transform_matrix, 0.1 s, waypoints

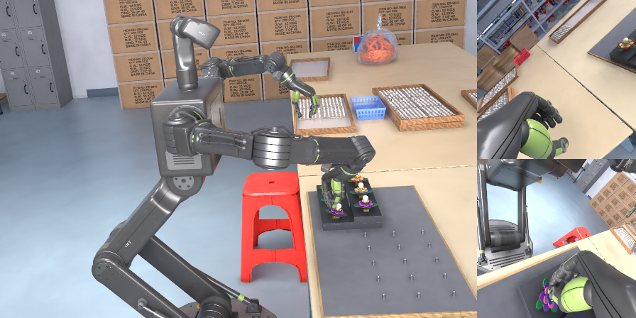R 449 -132 73, 0 -1 -100, -60 80 0, 0, tips 19 45 122, 21 56 125, 4 56 124, -13 57 122, -27 59 109. L 356 384 201, -1 0 -100, -100 5 1, 25, tips 15 -27 125, 21 -66 125, 4 -67 125, -13 -67 122, -28 -69 109. Base. Camera 447 -1673 815, -16 92 -35, 99 14 -9
right matrix: -0.802 -0.598 -0.002 0.449 -0.598 0.802 -0.005 -0.132 0.005 -0.003 -1.000 0.073; gripper: 0.000; thumb: 0.019 0.045 0.122; index: 0.021 0.056 0.125; middle: 0.004 0.056 0.124; ring: -0.013 0.057 0.122; little: -0.027 0.059 0.109
left matrix: -0.050 -0.999 -0.006 0.356 -0.999 0.050 0.003 0.384 -0.003 0.007 -1.000 0.201; gripper: 0.025; thumb: 0.015 -0.027 0.125; index: 0.021 -0.066 0.125; middle: 0.004 -0.067 0.125; ring: -0.013 -0.067 0.122; little: -0.028 -0.069 0.109
base: 0.000 0.000 0.000

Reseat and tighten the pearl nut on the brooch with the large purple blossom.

right matrix: -0.801 -0.599 -0.001 0.446 -0.599 0.801 -0.005 -0.135 0.004 -0.003 -1.000 0.074; gripper: 0.007; thumb: 0.016 0.035 0.123; index: 0.021 0.061 0.125; middle: 0.004 0.063 0.125; ring: -0.013 0.063 0.122; little: -0.029 0.065 0.109
left matrix: -0.050 -0.999 -0.006 0.356 -0.999 0.050 0.003 0.384 -0.003 0.006 -1.000 0.201; gripper: 0.024; index: 0.022 -0.067 0.125
